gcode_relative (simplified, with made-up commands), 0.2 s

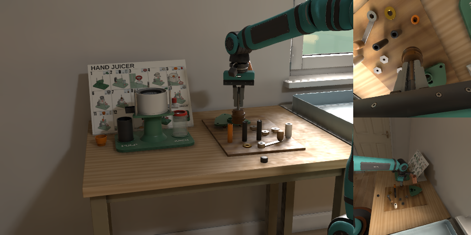R 602 122 137, 0 0 -100, 45 89 0, 11. Camera -672 712 505, 92 -25 -29, -27 -96 -3

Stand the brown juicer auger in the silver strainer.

G91 G1 X7.8 Y32.3 Z30.2 A-0.2 B-0.1 C-4.0 S5.7
